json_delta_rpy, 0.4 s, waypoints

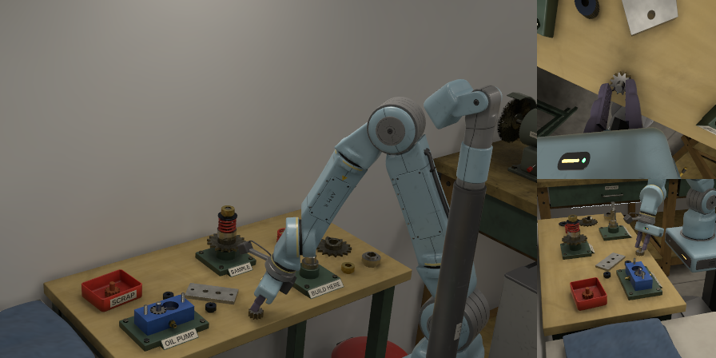R 426 214 36, 34 25 -91, 60 -80 0, 22. Base. Camera -824 1228 1029, 71 -58 -40, -61 -79 6

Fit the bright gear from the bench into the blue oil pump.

{"arm": {"position": {"x": -1.9, "y": 3.1, "z": -4.4}, "rotation": {"roll": 0.1, "pitch": 0.0, "yaw": 0.6}, "grip": 0.00}}
